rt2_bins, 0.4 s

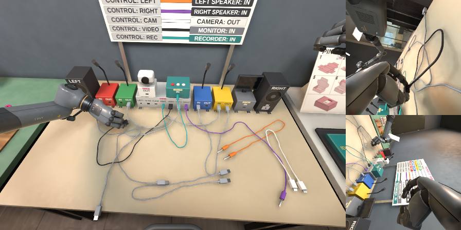R 527 -408 394, 72 -5 -69, 31 91 26, 8, tips 17 29 107, 25 64 108, 6 44 75, -13 41 66. L 533 215 67, 31 -58 -75, 72 66 -21, 6, tips 15 -30 123, 25 -61 125, 6 -44 64, -13 -42 57. Base. Head 0 50. Camera 127 0 600, 64 0 -77, 0 -100 0

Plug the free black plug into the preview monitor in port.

0 128 128 128 128 128 128 232 128 128 128 128 128 128 128 128 128 128 128 128 98 91 176 123 126 136 255 128 126 127 128 130 127 128 127 127 128 128 128 128 128 128 128 128
